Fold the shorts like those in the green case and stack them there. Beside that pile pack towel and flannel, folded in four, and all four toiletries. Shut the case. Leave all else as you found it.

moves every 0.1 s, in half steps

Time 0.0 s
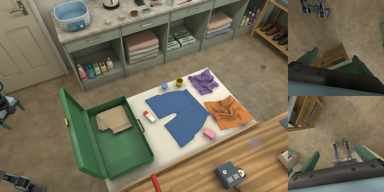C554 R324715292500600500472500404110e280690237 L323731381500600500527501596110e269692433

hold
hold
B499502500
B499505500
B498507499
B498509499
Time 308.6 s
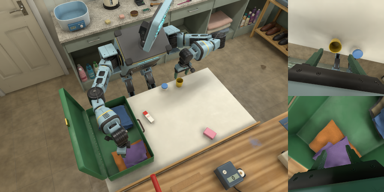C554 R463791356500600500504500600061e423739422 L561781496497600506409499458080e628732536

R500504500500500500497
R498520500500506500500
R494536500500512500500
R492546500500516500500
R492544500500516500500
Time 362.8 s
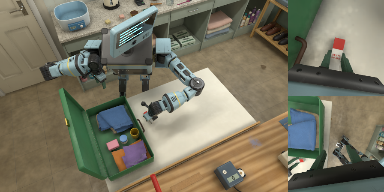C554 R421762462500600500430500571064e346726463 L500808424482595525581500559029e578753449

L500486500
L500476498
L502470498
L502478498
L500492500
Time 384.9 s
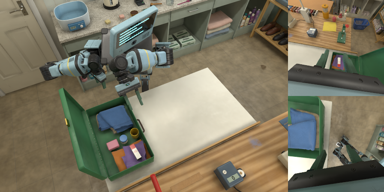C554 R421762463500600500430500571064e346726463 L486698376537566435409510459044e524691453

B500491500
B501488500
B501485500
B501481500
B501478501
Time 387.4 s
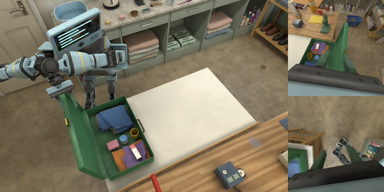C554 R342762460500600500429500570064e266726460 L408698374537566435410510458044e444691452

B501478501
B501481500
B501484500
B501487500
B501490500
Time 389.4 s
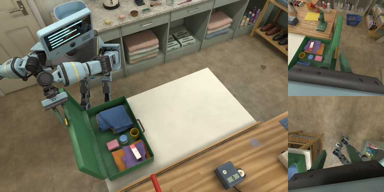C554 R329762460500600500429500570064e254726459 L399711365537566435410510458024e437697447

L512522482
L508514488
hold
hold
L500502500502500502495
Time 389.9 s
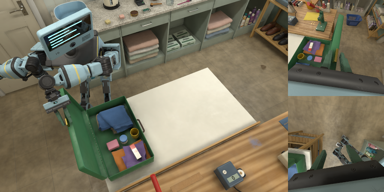C554 R329762460500600500429500570064e254726459 L401713363537566435410510458024e438698446

hold
L500502500500500500500
hold
hold
L502502500500500500496
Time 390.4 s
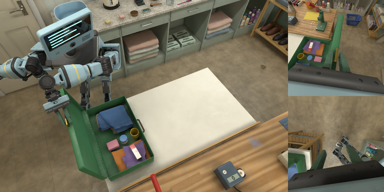C554 R329762460500600500429500570064e254726459 L401713363537566435410510458015e438698446

hold
hold
hold
L508500502500498504500
L516498506500498506500
L524496512498500510500
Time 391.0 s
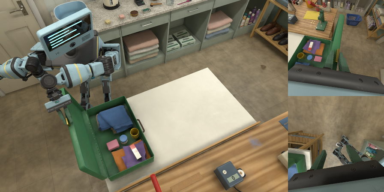C554 R329762460500600500429500570064e254726459 L402713364536567435410508458016e441698446

L532496514498500512500
L540496518498500514500
L544496520498500516500
L550498522496500518500
L554500524496500520500
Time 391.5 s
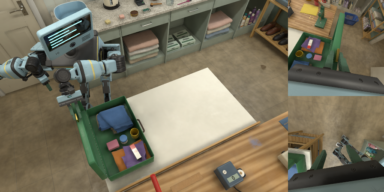C554 R329762460500600500429500570064e254726459 L414711369525569432410492458016e458698449

L556504526496500522500e582526515
L556506524496500520500e580534515
L556508524496500520500
L554512524496500520500
L554514526496502520500
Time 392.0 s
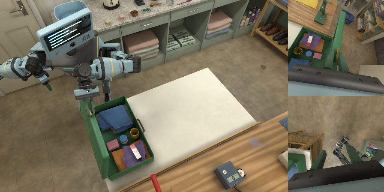C554 R329762460500600500429500570064e254726459 L429712376511570429413473459015e479705455

L552516524496502522500e570544529
L552520524498502522500e566552527
L552522524496502520500e562548532
L552524524496502520500e562548540
L550526524496502520500e556542544
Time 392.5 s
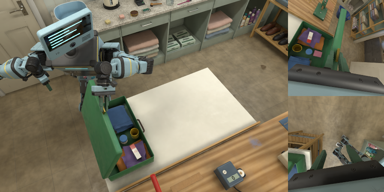C554 R329762460500600500429500570064e254726459 L442717382498568426418456462015e498718464

L544526520496502518500
L536524518496502516500
L520514510
L506506504
hold
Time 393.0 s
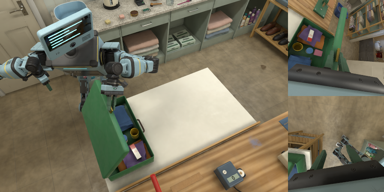C554 R329762460500600500429500570064e254726459 L450721386490565425423446464015e506725472

hold
L512508506500500506500
L526516512498502512500
L538524518496502516500
L544530520494502518500
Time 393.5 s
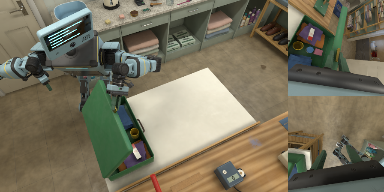C554 R329762460500600500429500570064e254726459 L456725389483562423428439467015e511729478

L544534520494502520500
L544538520494504520500
L542540520494504520500
L540542518496504520500
L538544518494504520500
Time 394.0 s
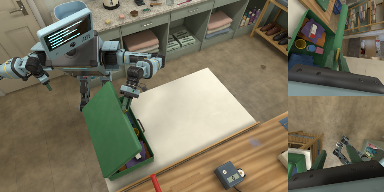C554 R329762460500600500429500570064e254726459 L467736394469553421440425472015e519739496

L538546518494502520500
L536548516494502518500
L532548514494504518500
L530550514494504520500
L530552514494504520500
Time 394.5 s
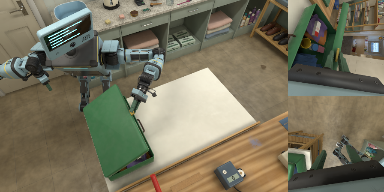C554 R329762460500600500429500570064e254726459 L476749398458542420455413479015e521744514

L528554514492504518500
L524554512492504518500
L522556510494504520500
Re498500500 L520556508494504520500e498522518
L516552506492504516500
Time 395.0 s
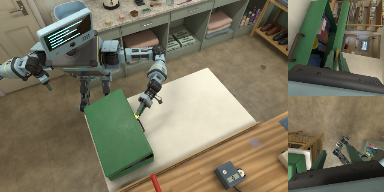C554 R329762460500600500429500570064e254726459 L482764401448528419471405486015e521748523

L512548506492504514500
L510544506494504514500
L508536504494504512500
L504530502496502510500
L504524502496502508500
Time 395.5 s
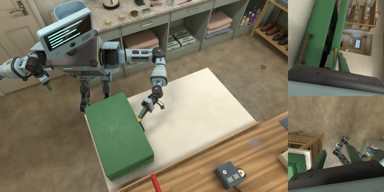C554 R329762460500600500429500570064e254726459 L485774402444518419481402491015e520753524

L502514502
hold
hold
hold
L500510500500500504500
L502518500498502506500
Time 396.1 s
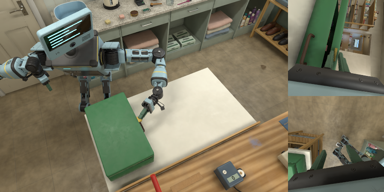C554 R329762460500600500429500570064e254726459 L485776402443516420483402492015e520755523

L504520500498502506500
L502520502498502506500e500502496
L500518502498502506500e502494492
L500516500498500504500
L502514500498500504500
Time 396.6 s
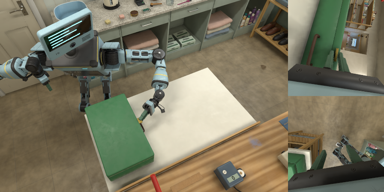C554 R329762460500600500429500570064e254726459 L485781403441512420488401494015e520755522

L502510500498500504500
L502514500498500502500e502492492
L502516500500500502500
hold
hold
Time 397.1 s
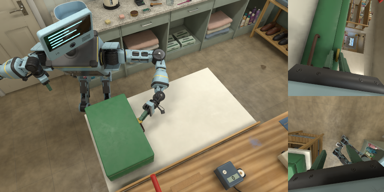C554 R329762460500600500429500570064e254726459 L485782403440507420492400497018e520754521

L504510502504500498505
L504504502504500498512
L504498502
L506494504502500498524
L516490518500500498500
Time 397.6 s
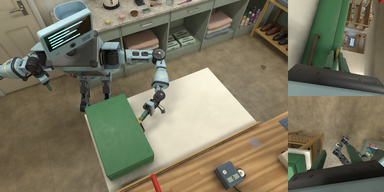C554 R329762460500600500429500570064e255726459 L486781403440508420492400496015e520754522

L526490534500500498535
L530492542
L530490542500500500523
L526478540
L524464540500502500516
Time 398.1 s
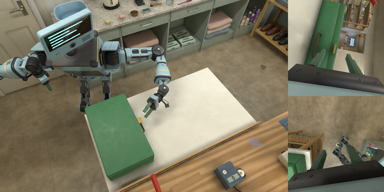C554 R329762460500600500429500570064e255726459 L494777413440509420491400496065e519755533

L522458540
L522458540500500500516
L522458538
L524456538500500500516
L524456540
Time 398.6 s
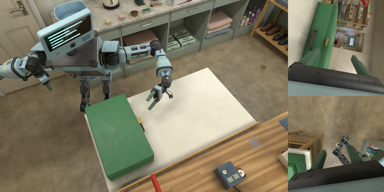C554 R329762460500600500429500570064e254726459 L500766424440509420491401496109e516751543

L520462538
L512476522
hold
L500500500
L500500500
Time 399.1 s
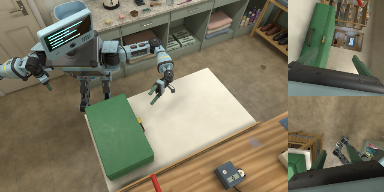C554 R329762460500600500429500570064e254726459 L503760429440509420491401495110e514750548

hold
hold
hold
hold
hold
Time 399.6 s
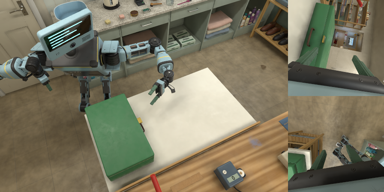C554 R329762460500600500429500570064e255726459 L503760429440509420491401496110e514750548

hold
hold
hold
hold
hold
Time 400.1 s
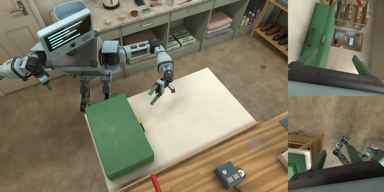C554 R329762460500600500429500570064e255726459 L503760429440509420491401496110e514750548

done
